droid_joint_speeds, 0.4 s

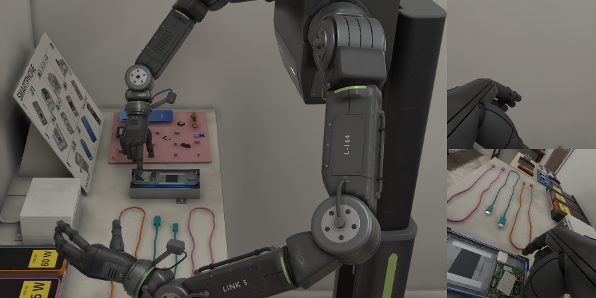R joints 59 61 -105 89 128 -32 -73, 397 -252 70, -17 6 -98, 35 93 0, 55, tips 13 -8 104, 13 83 105, 5 37 62, -8 34 55, -18 32 50. L joints 6 49 -31 78 19 47 114, 511 270 249, 30 -94 17, -91 -34 -23, 81, tips 13 10 103, 18 -89 104, 3 -89 105, -11 -90 102, -24 -88 86. Torso joints 879. Base. Camera 450 1328 971, -13 -87 -48, -99 14 3

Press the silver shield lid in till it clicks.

[-0.01, 0.00, 0.01, -0.02, 0.01, 0.00, -0.02, 0.68, 0.000, 0.040, 0.001, 0.000, -0.039, 0.000, 0.000, 0.000, 0.000, 0.000, 0.000, 0.000, 0.000, 0.000, 0.000, 0.00, 0.00, 0.00, 0.00, 0.00, 0.00, 0.00, 0.00, 0.000, 0.000, 0.000, 0.000, 0.000, 0.000, 0.000, 0.000, 0.000, 0.000, 0.000, 0.000, 0.000, 0.000, 0.000, 0.000, 0.000, 0.000, 0.000]
